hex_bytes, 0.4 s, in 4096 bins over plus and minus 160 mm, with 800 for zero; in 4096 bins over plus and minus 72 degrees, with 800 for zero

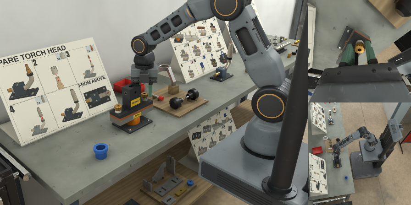R -33 508 1101, 0 100 0, 100 0 1, 31. Base. Camera 616, 0 45 89, 100 -1 0

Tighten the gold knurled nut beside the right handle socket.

7FD7FE8008028002C1AC8800800800
